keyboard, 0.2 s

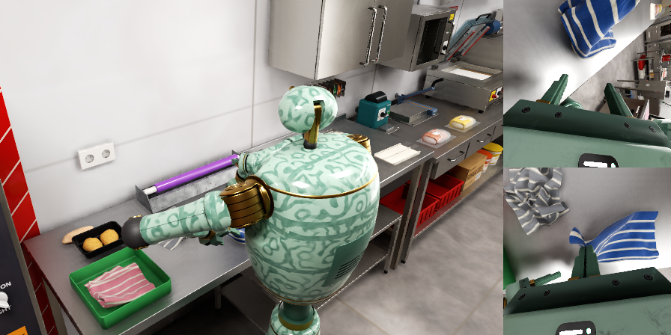R -41 915 1400, -25 93 28, 74 0 67, 1. L -59 1001 1265, 55 65 53, 78 -63 -4, 69. Base. Camera 1105, 1 48 88, 100 -3 0

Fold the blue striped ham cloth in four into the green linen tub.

R> d3 r5 s3 i1 j1 x1 L> a1 f1 s2 i4 e2
